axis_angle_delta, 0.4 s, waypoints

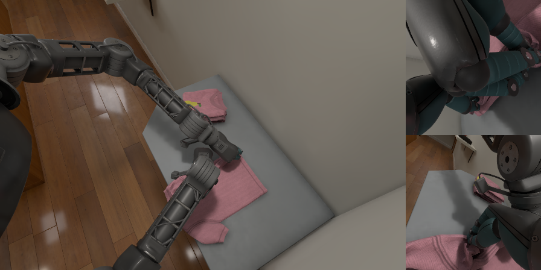R 494 155 25, 0 0 -100, 13 99 -1, 0, tips 14 40 125, 21 45 124, 4 50 126, -13 47 122. L 623 201 31, 47 34 -81, -58 81 0, 0, tips 15 -37 126, 22 -50 126, 4 -48 125, -13 -47 121. Base. Camera 464 -200 816, 6 53 -85, 100 -7 2

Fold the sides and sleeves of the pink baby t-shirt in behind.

right position: -0.5 0.1 1.2; rotation: 0.00 0.00 1.00 0.5; gripper: 0.0; thumb: 0.5 3.3 -1.7; index: -0.3 -1.5 -0.8; middle: 0.1 -1.1 -0.6; ring: 0.0 0.1 -0.1
left position: -0.1 0.3 0.4; rotation: -0.59 0.81 0.00 2.3; thumb: 0.4 -3.6 -1.7; index: -0.3 2.0 -0.9; middle: 0.1 0.9 -0.5; ring: 0.0 0.0 0.0
base: 0.0 0.0 0.0
